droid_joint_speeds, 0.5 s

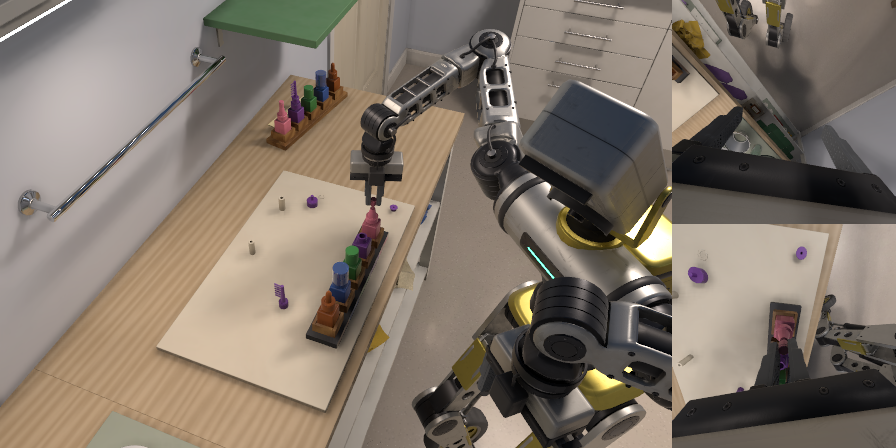R joints 59 122 -67 136 -82 76 129, 208 -423 959, 0 0 -100, -92 38 0, 13. L joints -12 136 44 107 -40 95 -137, 329 234 1204, 0 0 -100, 0 100 0, 110. Torso joints 401. Base. Camera 640 445 1837, -26 -66 -70, -94 35 1

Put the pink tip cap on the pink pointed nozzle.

[-0.03, -0.02, -0.07, 0.00, -0.07, -0.08, 0.02, 1.00, 0.00, 0.00, 0.00, 0.00, 0.00, 0.00, 0.00, 0.00, 0.000, 0.000, 0.000, 0.000]
